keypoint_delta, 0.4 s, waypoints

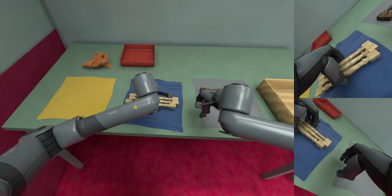R 228 469 344, -1 100 0, 8 1 100, 32, tips 17 22 124, 26 71 125, 6 71 125, -15 71 121. L 26 504 433, 2 100 0, -14 1 -99, 55, tips 17 -9 123, 27 -81 124, 6 -81 125, -16 -80 121. Base. Head 0 49. Camera 536, 0 75 66, 100 0 0

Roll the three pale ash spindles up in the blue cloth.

R500500500500500495500500504t500499500i500499501m500500500r500500500 L501506496503500515499500485t501484499i499509499m500504500r500502500 B500500500 E500500
